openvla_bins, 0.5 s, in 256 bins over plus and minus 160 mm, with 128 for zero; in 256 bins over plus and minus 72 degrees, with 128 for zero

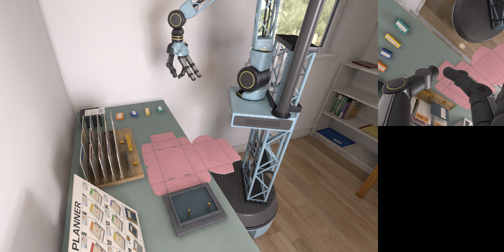R -66 -291 1152, -3 84 55, 85 31 -42, 7, tips 0 -16 176, 30 123 159, 0 14 178, -30 123 159. Base. Camera 717, 3 -84 -55

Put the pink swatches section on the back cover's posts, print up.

128 128 128 128 128 128 12 128 128 128 128 128 128 128 128 128 128 128 128 149 131 153
